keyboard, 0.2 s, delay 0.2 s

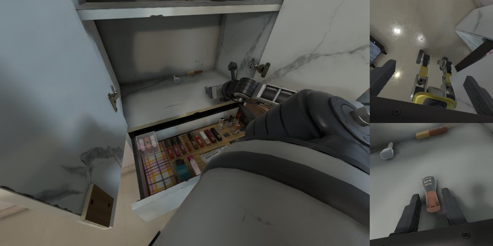R 127 323 540, -34 50 80, 92 1 38, 34. L -371 43 14, 1 100 1, 57 -2 82, 110. Base. Head -50 45. Camera 1313, 0 71 71, 100 0 0

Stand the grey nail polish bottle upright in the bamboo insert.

R> f2 q2 x21
